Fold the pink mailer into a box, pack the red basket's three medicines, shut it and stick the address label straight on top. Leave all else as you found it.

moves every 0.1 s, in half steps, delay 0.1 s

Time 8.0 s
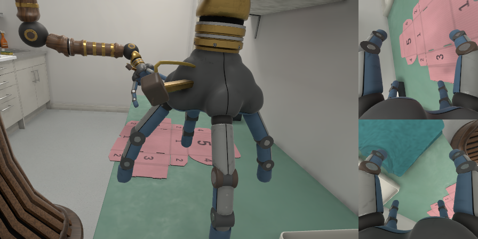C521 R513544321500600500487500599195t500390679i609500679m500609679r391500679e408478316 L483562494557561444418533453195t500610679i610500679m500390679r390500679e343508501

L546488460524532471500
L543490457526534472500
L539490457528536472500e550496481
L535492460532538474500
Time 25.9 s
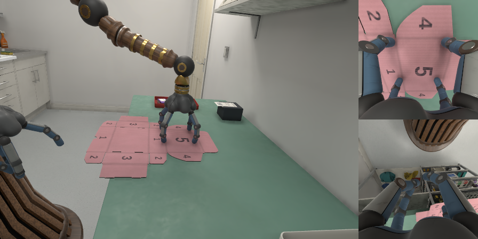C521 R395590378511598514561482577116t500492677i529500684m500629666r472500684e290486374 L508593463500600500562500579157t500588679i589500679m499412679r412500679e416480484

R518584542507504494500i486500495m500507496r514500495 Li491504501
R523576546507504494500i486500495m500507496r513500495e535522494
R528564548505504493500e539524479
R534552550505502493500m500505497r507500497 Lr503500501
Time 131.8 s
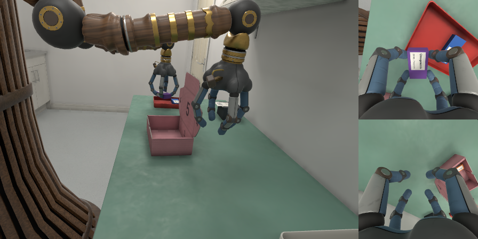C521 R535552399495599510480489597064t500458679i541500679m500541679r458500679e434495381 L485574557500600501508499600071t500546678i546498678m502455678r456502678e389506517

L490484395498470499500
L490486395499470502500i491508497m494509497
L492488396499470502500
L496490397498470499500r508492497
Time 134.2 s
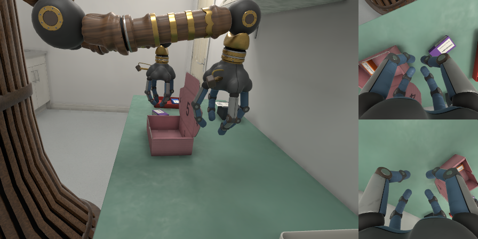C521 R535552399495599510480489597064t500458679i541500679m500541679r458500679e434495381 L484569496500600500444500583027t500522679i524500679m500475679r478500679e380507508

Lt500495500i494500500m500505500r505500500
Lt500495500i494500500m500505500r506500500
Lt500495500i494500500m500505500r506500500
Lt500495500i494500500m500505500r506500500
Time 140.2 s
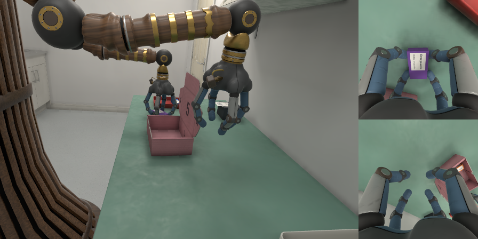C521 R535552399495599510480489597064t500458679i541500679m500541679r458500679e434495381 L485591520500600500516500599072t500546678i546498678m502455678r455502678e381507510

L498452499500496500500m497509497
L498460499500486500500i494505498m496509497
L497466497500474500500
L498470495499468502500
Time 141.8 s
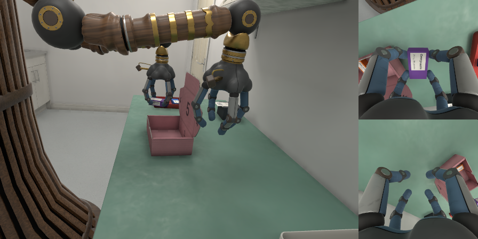C521 R535552399495599510480489597064t500458679i541500679m500541679r458500679e434495381 L484570500500600500439500579072t500546678i546499677m502455678r456502678e380507508

L513498402500474500500
L517498403498476499500
L522500407498480499500
L529502410498484499500
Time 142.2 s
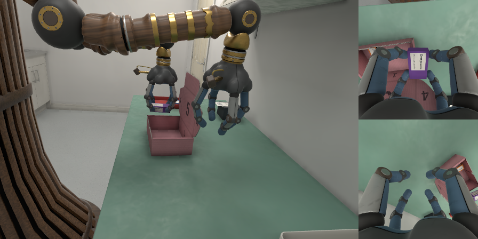C521 R535552399495599510480489597064t500458679i541500679m500541679r458500679e434495381 L488570477500600501423500564072t500546678i546499677m502455678r455501678e387506505

L535504413498484499500
L528504434498488499500
L513500473m492508498r507492498
L501498498
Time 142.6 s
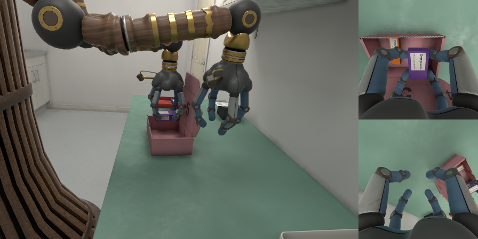C521 R535552399495599510480489597064t500458679i541500679m500541679r458500679e434495381 L495571459500600501416499555072t500546678i546499677m502455678r455501678e399503500

hold
hold
hold
hold
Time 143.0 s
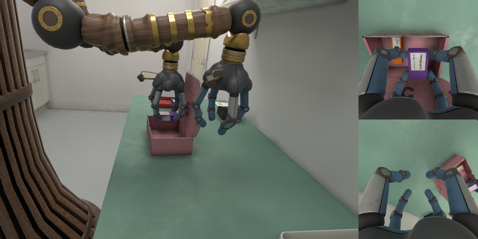C521 R534552399495599510480489597064t500458679i541500679m500541679r458500679e434495381 L495571458500600500416500555072t500546678i546499678m501454678r455501678e399503500

hold
hold
L499498504
hold
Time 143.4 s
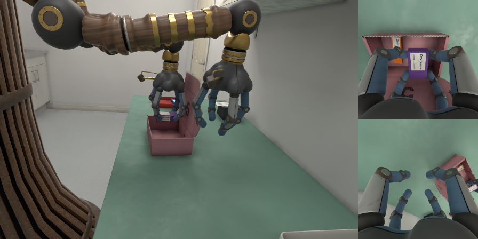C521 R535552399495599510480489597064t500458679i541500679m500541679r458500679e434495381 L495571458500600500416500555072t500546678i546499678m501454678r455501678e399503500

L497498503500498500500
L497504501
L498532499
L499560497m492509497
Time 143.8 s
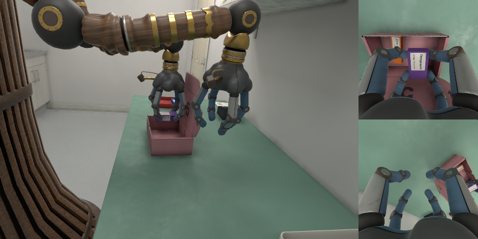C521 R535552399495599510480489597064t500458679i541500679m500541679r458500679e434495381 L495571458500600500416500554072t500546678i546499678m501454678r455501678e399503500

L499572497
L498570499
L497554503
L497534503
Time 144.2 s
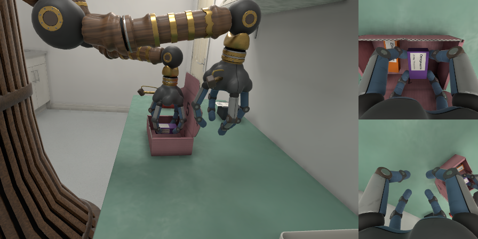C521 R535552399495599510480489597064t500458679i541500679m500541679r458500679e434495381 L496586458499600500416499554072t500546678i546499678m501454678r455501678e401502500

L497514501
hold
hold
hold
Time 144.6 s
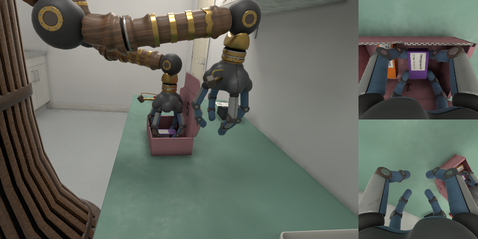C521 R535552399495599510480489597064t500458679i541500679m500541679r458500679e434495381 L496591458500600500416500554072t500546678i546499678m501454678r455501678e401502499

hold
L496500499t500497499i497504500m496505499r504496499
L497498497498500499500t500499500i499500500m500501500r501500500
L499494491486500497500t500501500i501500500m500499500r499500500
L501490487473500493500t500502500i501500500m500498500r498499500
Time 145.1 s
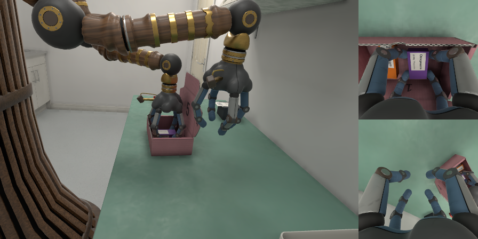C521 R535552399495599510480489597064t500458679i541500679m500541679r458500679e434495381 L495591457500600500416500554073t500546678i547498678m502454679r455502678e401502499

L501486487464500492500t500503500i502501500m499498500r497499500
L501486487462500492500t500503500i503501500m499497500r497499500
L501488486464500492500t500507500i508502500m498493500r492498500
L501490486464500492500i508502500
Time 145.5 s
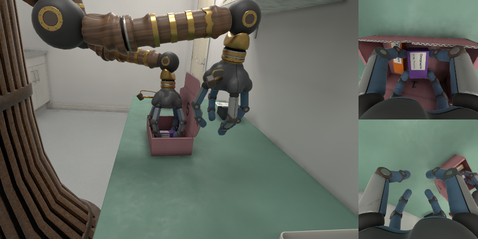C521 R535552399495599510480489597064t500458679i541500679m500541679r458500679e434495381 L496589453505597476417518552079t500550679i549498678m502451679r452502678e394505503

L502492479469500492500t500505500i505501500
L503494475474500494500
L504494474484500496500
L503494477t500499500
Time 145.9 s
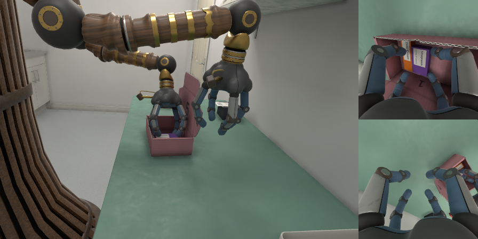C521 R535552399495599510480489597064t500458679i541500679m500541679r458500679e434495381 L497587447510588454418533546091t500556679i556500678m500445679r445500678e390506505

L501486487t500498500i497500500m500504500r503500500
L498474499504500501500t500495499i493500499m500508498r508500499
L496458509512500503500t500492498i488500498m500512497r512500498
L494446519520500504500t500501501i502500501m500497501r497500501
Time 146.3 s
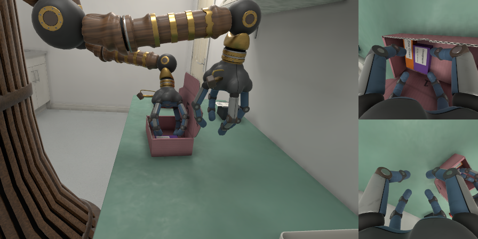C521 R535552399495599510480489597064t500458679i541500679m500541679r458500679e434495381 L498584444510588453418534546086t500554678i553500678m500448678r448500678e391505504

L490442535527500507500t500504501
L486444551531500508500
L483462564532506506500
L478482573530512505500
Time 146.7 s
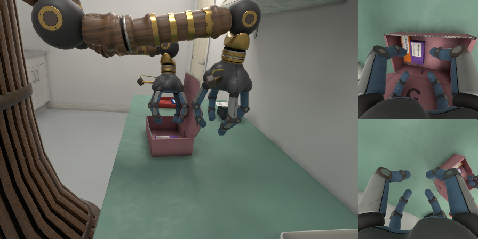C521 R535552399495599510480489597064t500458679i541500679m500541679r458500679e434495381 L496572452507595471417522551089t500555679i554500679m500446679r446500679e391505504

L469494584528516505500
L462496595526520504500
L464498596525524503500
L469500595521526502500
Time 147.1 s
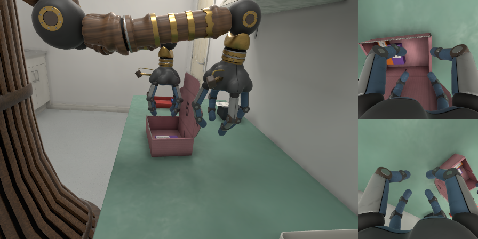C521 R535552399495599510480489597064t500458679i541500679m500541679r458500679e434495381 L490569470502600490423508564090t500555679i555500679m500445679r445500679e388506505

L475500589512530503500
L483500586506534502500
L488502584502536501500
L489502582502536501500
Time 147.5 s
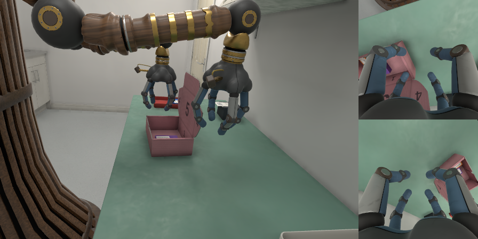C521 R534552399495599510480489597064t500458679i541500679m500541679r458500679e434495381 L485569490500600499440501580090t500555679i555500679m500445679r445500679e382507507

L490502580502534501500
L492500581500534500500
L495500582501536498500
L498500585503536499500
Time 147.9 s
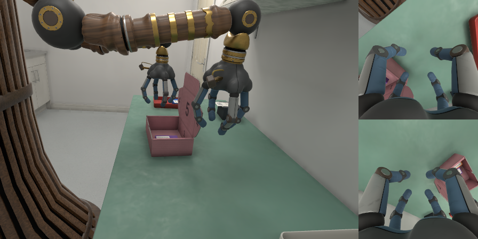C521 R535552399495599510480489597064t500458679i541500679m500541679r458500679e434495381 L483570509500600499465501594090t500555679i555500679m500445679r445500679e379507509

L502502587502534501500
L508502587500534500500
L514502589500536500500
L518502591503536499500
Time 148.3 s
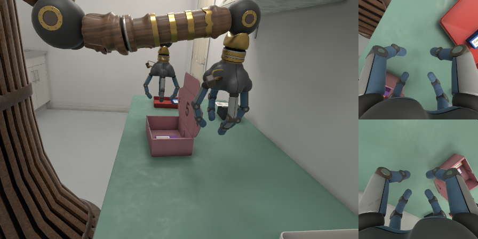C521 R535552399495599510480489597064t500458679i541500679m500541679r458500679e434495381 L484571528500600499492501600090t500555679i555500679m500445679r445500679e381507511

L525502594503534499500
L529502595500534500500
L533502595501536498500
L537504596503536499500
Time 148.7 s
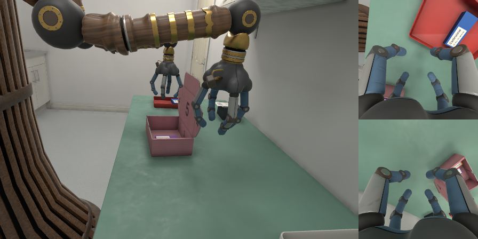C521 R535552399495599510480489597064t500458679i541500679m500541679r458500679e434495381 L490572549500600499520501598090t500555679i555500679m500445679r445500679e391505516

L539504597503534499500
L541502596503532499500
L543502592503532499500
L541502585501530498500
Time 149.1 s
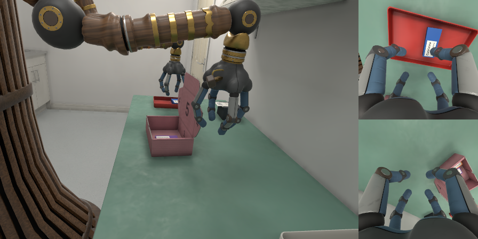C521 R535552399495599510480489597064t500458679i541500679m500541679r458500679e434495381 L499573571499600499545501589090t500555679i555500679m500445679r445500679e406500525

L524500553501518498500
hold
hold
hold
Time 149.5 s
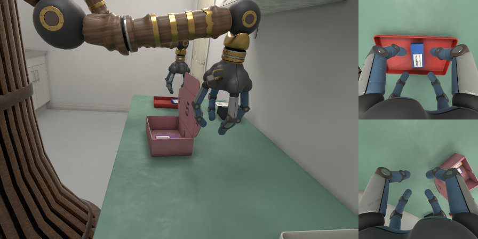C521 R535552399495599510480489597064t500458679i541500679m500541679r458500679e434495381 L505574584499600499558502582090t500555679i555500679m500445679r445500679e414495533

hold
hold
L501500498
L500498496
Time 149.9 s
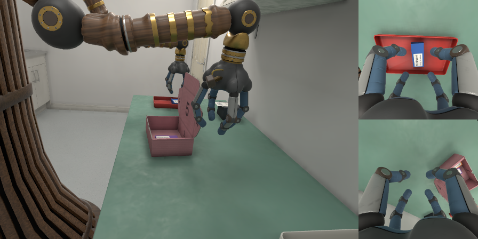C521 R534552399495599510480489597064t500458679i541500679m500541679r458500679e434495381 L505573583500600499558501582090t500555679i555500679m500445679r445500679e414495532

hold
L497498497
hold
hold
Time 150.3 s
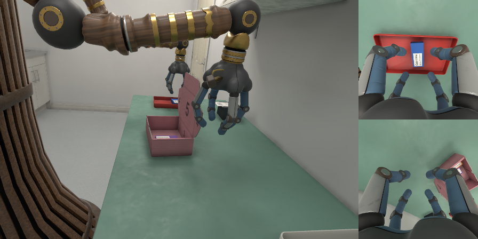C521 R535552399495599510480489597064t500458679i541500679m500541679r458500679e434495381 L505574583500600499558501582090t500555679i555500679m500445679r445500679e414495532

L496520500500498500500t500499500i499500500m500500499r501500500
L494540500500494500500
L494546500500492500500
L496542499501494498500
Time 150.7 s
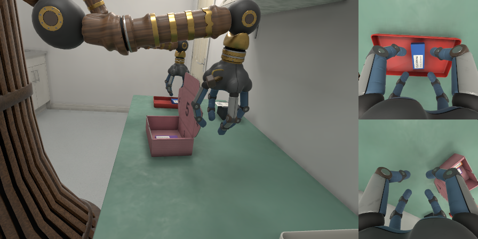C521 R535552399495599510480489597064t500458679i541500679m500541679r458500679e434495381 L505578583500600499556501583089t500555679i555500679m500446679r445500679e414495532

L496538499
L496534499
L498528499
L496522499
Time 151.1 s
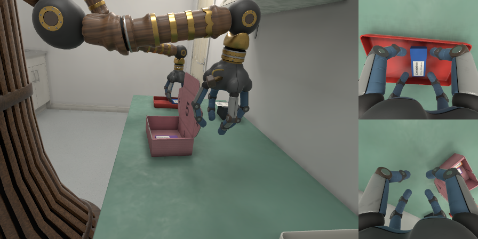C521 R535552399495599510480489597064t500458679i541500679m500541679r458500679e434495381 L504588583500600499554501584089t500554679i554500679m500446678r446500679e415494533

L496512499
hold
hold
hold
hold
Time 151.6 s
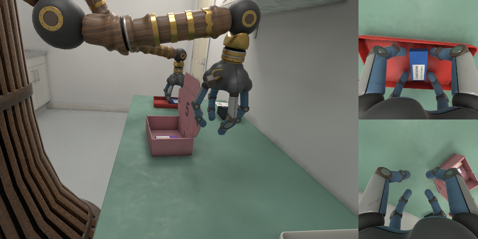C521 R535552399495599510480489597064t500458679i541500679m500541679r458500679e434495381 L504591583500600499554500584089t500554679i554500679m500446678r446500679e416494533

hold
L497496501
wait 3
Lt500495500i495500500m500504500r505500500
hold
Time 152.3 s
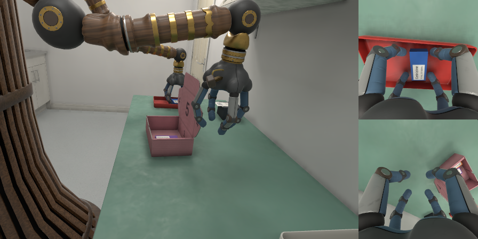C521 R535552399495599510480489597064t500458679i541500679m500541679r458500679e434495381 L504591583500600499554500584089t500554679i554500679m500446678r446500679e415494533

Li495500500r505500500
Lt500495500i495500500m500504500r505500500
Li495500500m500504500r505500500
Lt500496500i495500500r505500500
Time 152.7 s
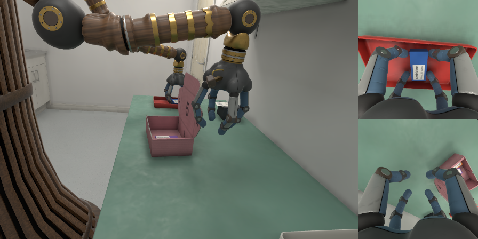C521 R535552399495599510480489597064t500458679i541500679m500541679r458500679e434495381 L504591583500600499554500584078t500548679i548500679m500450678r452500679e415494533

Lt500496500i495500500m500504501r505500500
Lt500496500i495500500m500504501r505500500
Lt500496500i499500500m500504500r505500500
Lt500501500m500506500r502500500
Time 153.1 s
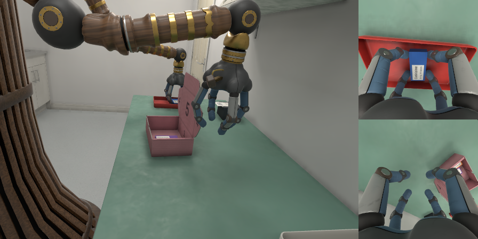C521 R535552399495599510480489597064t500458679i541500679m500541679r458500679e434495381 L504591583500600499554500584069t500543679i544499679m500455679r458500679e415494533

Lt500498499i495501498m500504498r504500498
Lt500495498i490501497m499508497r508500497
Lt500490497i486501496m499511496r512499496
hold
L498484499r511498496
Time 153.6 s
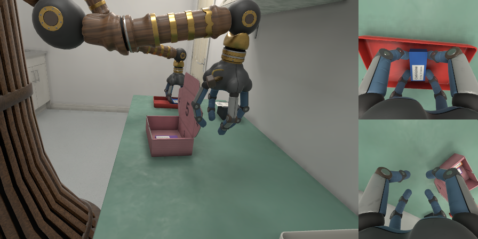C521 R535552399495599510480489597064t500458679i541500679m500541679r458500679e434495381 L504591583500600499554500584065t500542678i541499679m501458678r460501678e415494533

L498458499i489503496m498509497
L497446497500498500500i489505496
L495452496500492500500r509496497
L493462486499484502500
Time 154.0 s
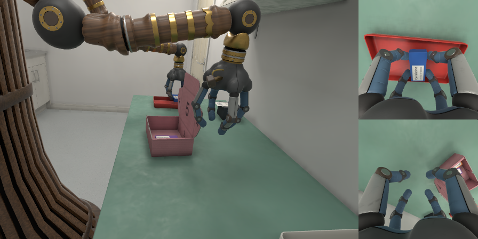C521 R535552399495599510480489597064t500458679i541500679m500541679r458500679e434495381 L504583583501600500552500585063t500541678i540498678m502459678r461502678e414495532

L487472469499474502500
L478476448500466500500i489506496m496508498
L469478427500464500500
L462480412499466502500
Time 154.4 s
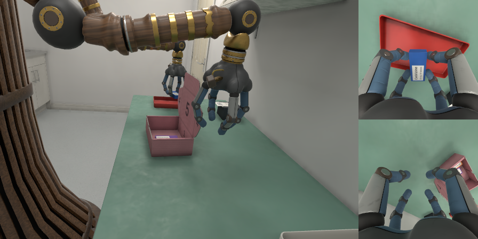C521 R535552399495599510480489597064t500458679i541500679m500541679r458500679e434495381 L501576574501600500533500595063t500541678i541498678m502459678r461502678e408499527

L460482405499470502500
L460484400500470500500i489507496m496508497r509495497
L463488397500472500500
L465490398497472501500
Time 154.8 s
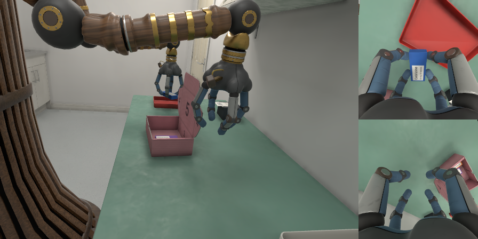C521 R534552399495599510480489597064t500458679i541500679m500541679r458500679e434495381 L492573553501600501509499600063t500541678i541498678m502459678r461502678e395504518

L467492399497472501500
L468492397499472502500i489508496m495508498r509494497
L471492394499472502500
L479494397497470501500
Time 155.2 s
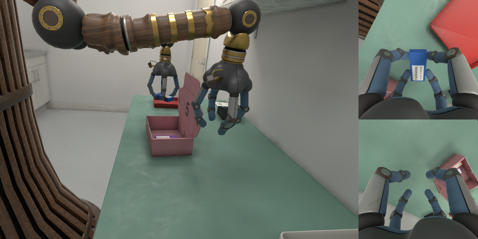C521 R535552399495599510480489597064t500458679i541500679m500541679r458500679e434495381 L485571530500600501486499599063t500541678i541498679m502459678r461501678e383507512

L486496400497468501500
L493496403498466499500
L499496409498464499500
L503498417497464501500m494508497r509494497
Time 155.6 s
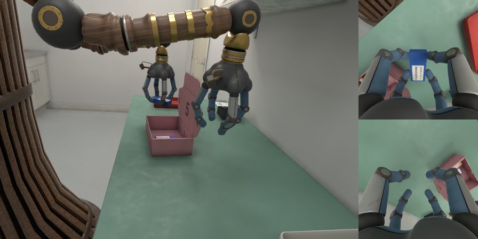C521 R535552399495599510480489597064t500458679i541500679m500541679r458500679e434495381 L483570507501600501461500592063t500541678i541499679m502459678r461501678e378507509

L504498420497466501500
L508496419498464499500
L510496416500464500500
L512498415500466500500
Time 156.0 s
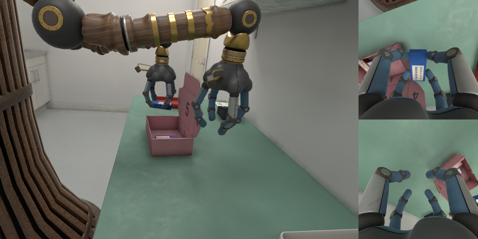C521 R535552399495599510480489597064t500458679i541500679m500541679r458500679e434495381 L485569489500600501437500578063t500541678i540498678m502459678r461501678e381507507

L519500413498468499500
L527504410498470499500m493508497r509493496
L538504410498472499500
L532502431498480499500
